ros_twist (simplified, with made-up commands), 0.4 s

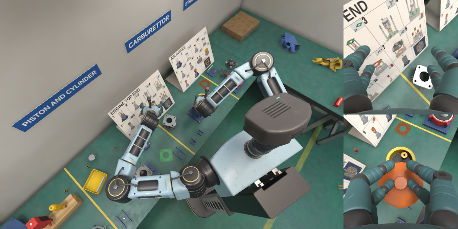R 423 -85 263, 49 -45 -75, -67 -74 0, 17, tips 19 -17 131, 19 16 131, -19 18 131, -19 -18 131. L 540 194 253, 67 -32 -67, -42 -91 1, 96, tips 18 56 131, 19 -56 131, -19 -55 132, -19 56 131. Base. Camera 56 337 1144, 38 -22 -90, -49 -87 0

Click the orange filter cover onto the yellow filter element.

right_twist: {linear: {x: 0.085, y: -0.078, z: -0.015}, angular: {x: 0.00, y: 0.00, z: 0.00}}
right_gripper: {position: 0.017}
right_thumb: {thumb_x: 0.000, thumb_y: 0.000, thumb_z: 0.000}
right_index: {index_x: 0.000, index_y: 0.000, index_z: 0.000}
right_middle: {middle_x: 0.000, middle_y: -0.003, middle_z: -0.001}
right_ring: {ring_x: 0.000, ring_y: 0.003, ring_z: 0.000}
left_twist: {linear: {x: 0.001, y: -0.001, z: 0.000}, angular: {x: 0.00, y: 0.00, z: 0.00}}
left_gripper: {position: 0.096}
left_thumb: {thumb_x: 0.000, thumb_y: 0.000, thumb_z: 0.000}
left_index: {index_x: 0.000, index_y: 0.000, index_z: 0.000}
left_middle: {middle_x: 0.000, middle_y: 0.000, middle_z: 0.000}
left_ring: {ring_x: 0.000, ring_y: 0.000, ring_z: 0.000}
cmd_vel: {linear: {x: 0.000, y: 0.000}, angular: {z: 0.000}}
